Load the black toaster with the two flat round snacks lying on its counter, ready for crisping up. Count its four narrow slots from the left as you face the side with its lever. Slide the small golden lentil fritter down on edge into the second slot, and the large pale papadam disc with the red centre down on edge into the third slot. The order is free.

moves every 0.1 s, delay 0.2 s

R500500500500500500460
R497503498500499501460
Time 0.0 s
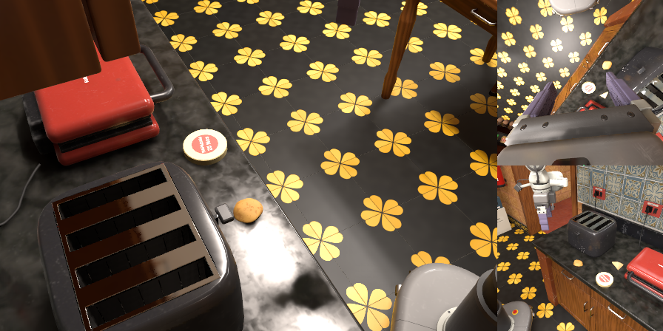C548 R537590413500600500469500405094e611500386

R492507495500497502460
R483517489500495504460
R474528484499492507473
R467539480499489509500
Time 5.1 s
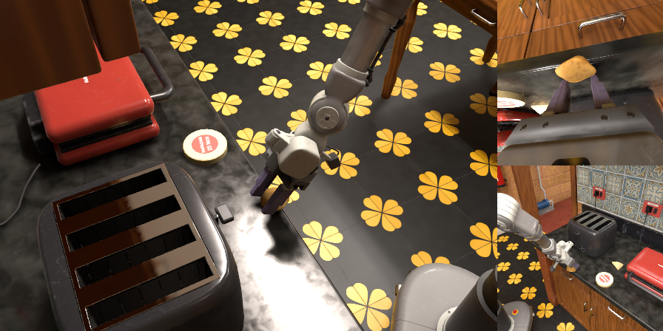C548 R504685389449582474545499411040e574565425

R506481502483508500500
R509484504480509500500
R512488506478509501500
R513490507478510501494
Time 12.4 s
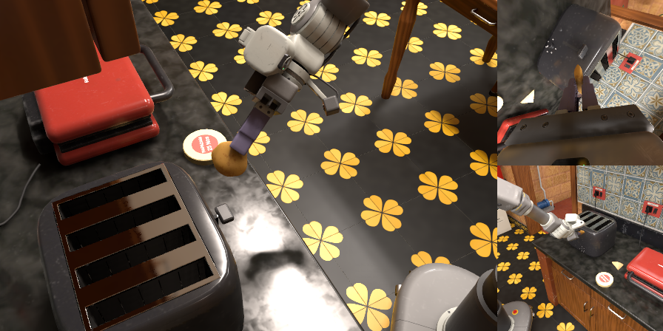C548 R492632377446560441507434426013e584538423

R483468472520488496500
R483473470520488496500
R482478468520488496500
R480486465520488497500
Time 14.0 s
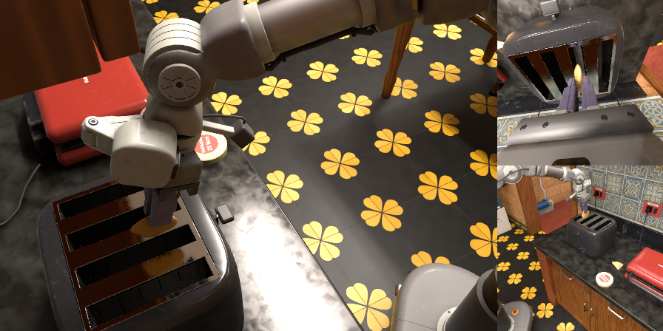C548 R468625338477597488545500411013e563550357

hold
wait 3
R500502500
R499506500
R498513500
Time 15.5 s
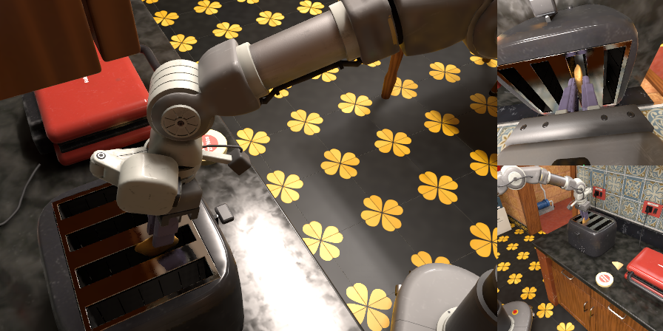C548 R467638338477597488545500411013e560557357

hold
hold
R501500500500500500519
hold
hold
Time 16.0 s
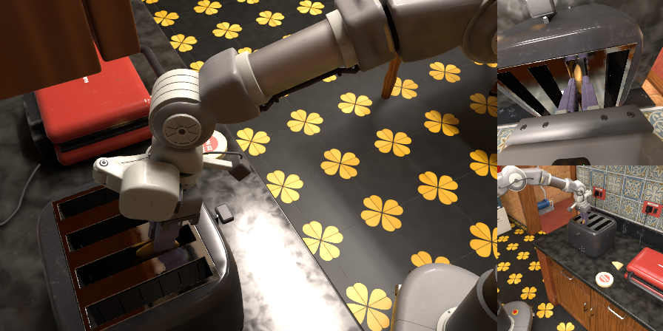C548 R467640338477597488545500411013e560558357

hold
hold
hold
R501495501
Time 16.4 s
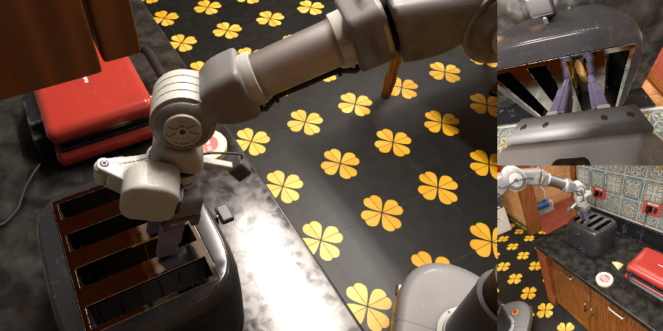C548 R467640338477597488545500411032e560557357

R504489504500501501538
R512483511500502502500
R521480521499503503500
R528483534499505504500
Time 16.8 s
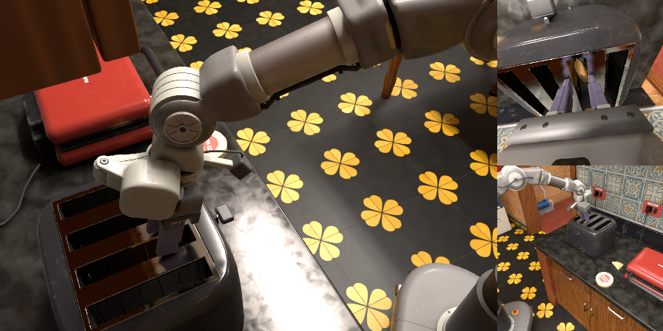C548 R467639339477597488545500411032e561556357

R530488545499506505500
R527494554499507505500e520461525
R521499558499507505500e515472529
R514504561499507505500e509484533
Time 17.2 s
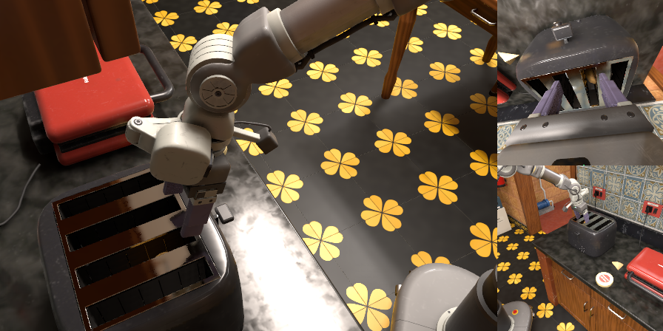C548 R475633349471595488540501409070e567539362

R508508563499507505500e505492537
R502511564499507505500e501500538
R498513564499507506500e499506540
R495516562498507506500e497512541
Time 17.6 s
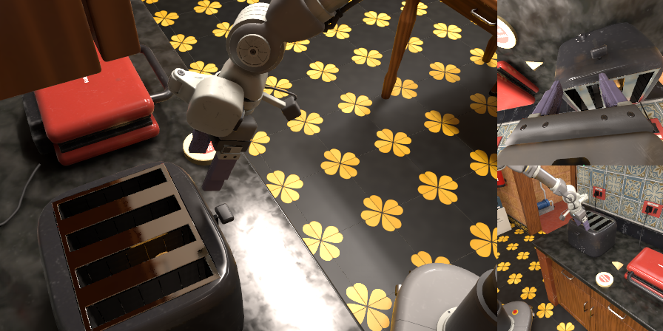C548 R481634370464593490532502405070e571531374

R492519561498507506500
R489521560499507506500
R486524558499507506500
R484526556499507506500
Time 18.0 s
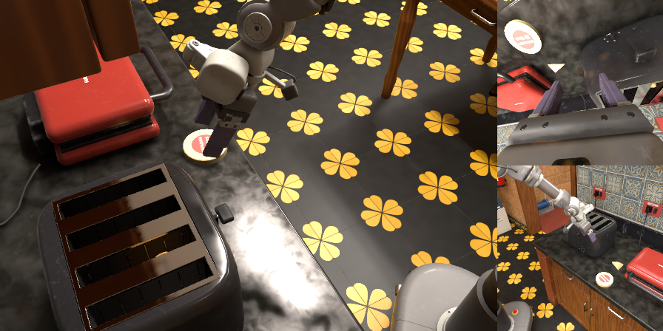C548 R479639392457590491524502403070e571535388

R481530554499507506500
R480534551499507507500
R478538546499507507500
R476543539499507507500
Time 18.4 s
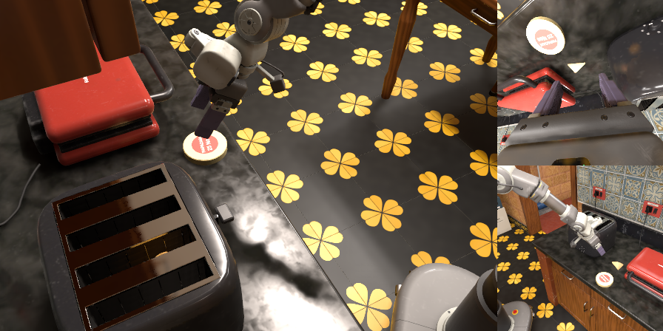C548 R473648412450587494516502401070e568546401

R475546531499507507500
R476548521499506506500
R478546514499506506500
R484538506499504505500
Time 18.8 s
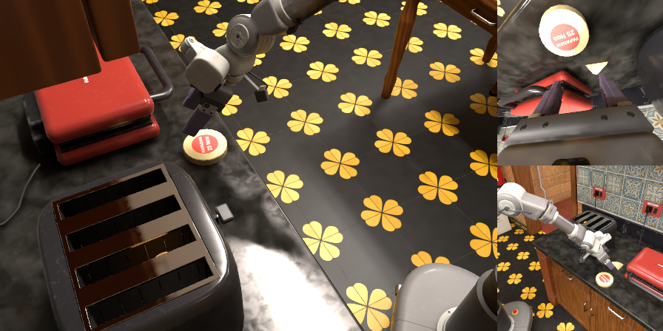C548 R465663426444583497507501400070e564565409

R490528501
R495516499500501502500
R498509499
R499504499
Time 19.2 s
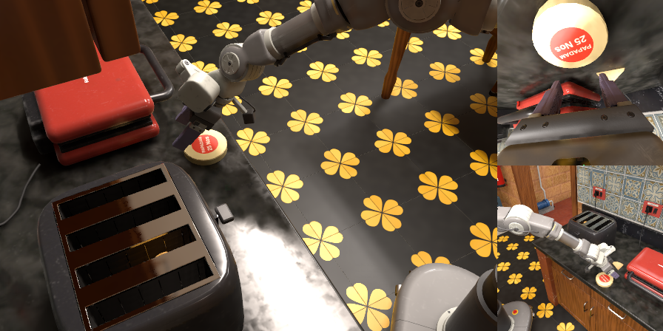C548 R459677430440580499502500400070e562584410

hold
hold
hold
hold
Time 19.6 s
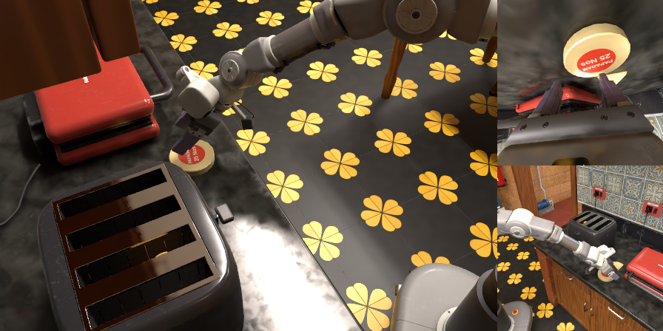C548 R459680430439579499502500400070e562587409

R500499497500499500460
R501500494500497500460
R502500488500494501460
R503500484500491501500
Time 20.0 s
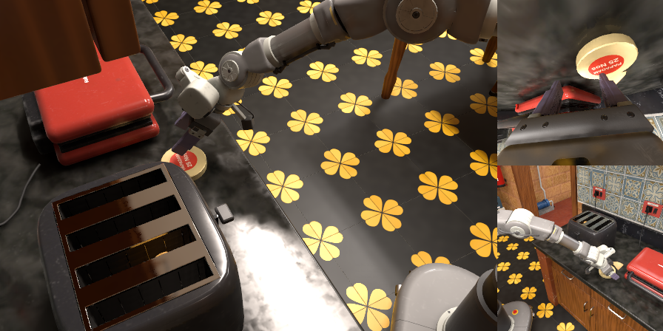C548 R458680429439579499502500400070e562587409

R503500481500489501468
R503501481500489500500
R503501484500490500500
R503500488499493500500
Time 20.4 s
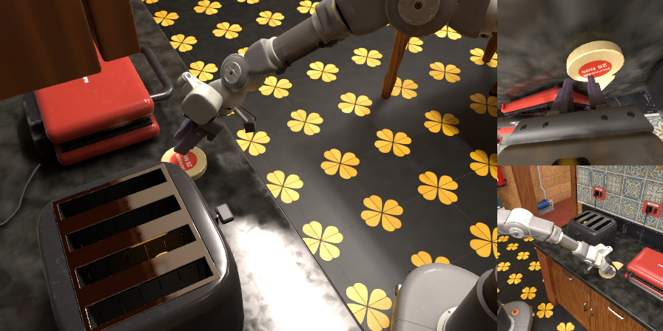C548 R459680424439579492513501401030e563586411

hold
hold
hold
R500500500
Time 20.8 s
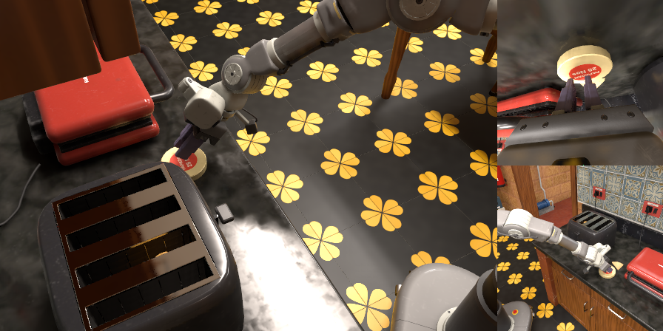C548 R460680420439579487520500402020e564586413

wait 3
R499499499
R498500497
R496500494
R494500492
R492499491
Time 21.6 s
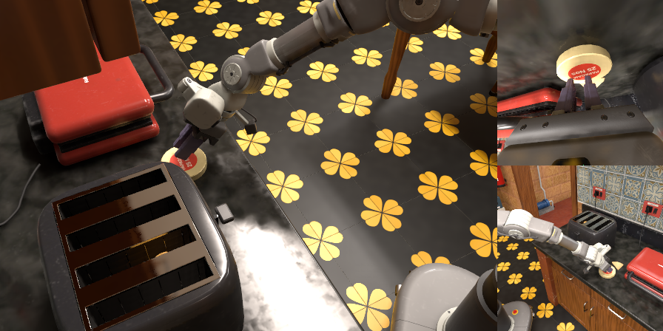C548 R460680420439579487521500402020e564586412

R492499491500500501500
R494500492
R496500495
R498500498
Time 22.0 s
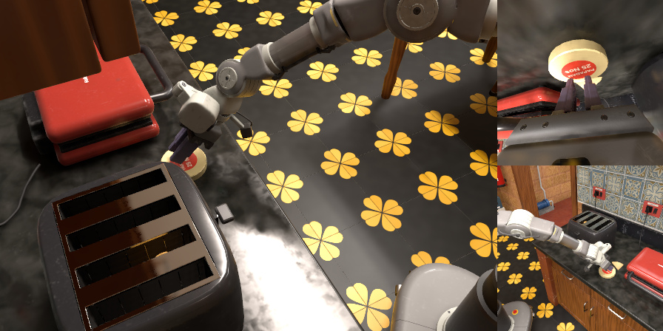C548 R457680417439579487521500402020e562588409

hold
hold
hold
R499501499
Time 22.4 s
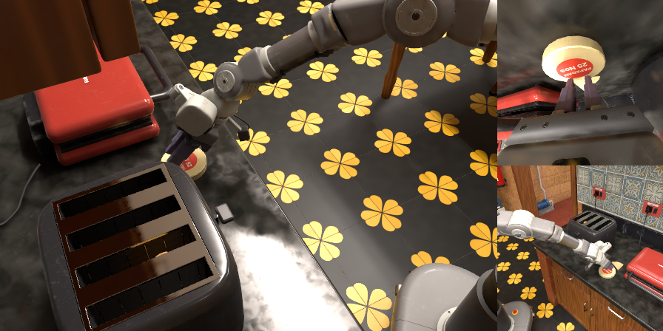C548 R456680416439578487521500402020e562589408

R499503498
R499505498
R500505499
R500505500
R500505500
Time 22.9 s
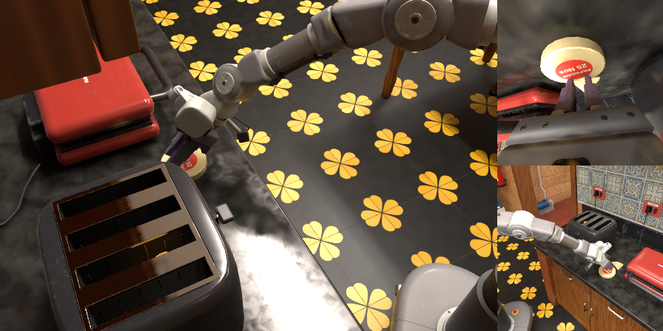C548 R456681415439578487521500402020e562591408

R500506500
R500500500
hold
hold
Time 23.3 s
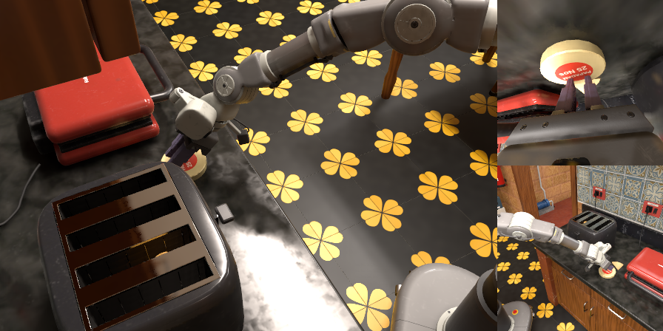C548 R456682415439578487521500402020e562592407

hold
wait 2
R503500501
R507500502
R514501505
